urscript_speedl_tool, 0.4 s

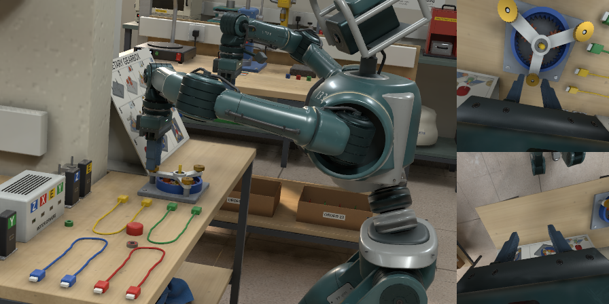R 33 402 2014, 0 100 0, -18 0 -98, 60. L -132 510 1744, 0 100 -1, -20 -1 -98, 35. Base. Camera 574, 2 26 97, 100 -9 0

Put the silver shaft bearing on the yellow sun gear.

speedl(in_tool([0.000, 0.000, 0.000, 0.00, 0.00, 0.00]), a=5) # right
rq_move(116) # right
speedl(in_tool([0.022, 0.112, -0.091, 0.00, 0.00, -0.84]), a=5) # left
rq_move(153) # left
set_base([0.000, 0.000, 0.000])
